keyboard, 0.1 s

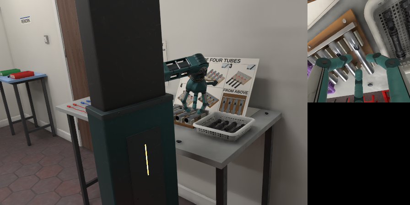R 155 385 1116, -12 99 12, -24 9 -97, 38, tips 0 -27 152, 24 14 153, -23 14 152. Base. Camera 458, -2 29 96, 100 8 0

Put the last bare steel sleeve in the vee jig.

> a1 f7 x1
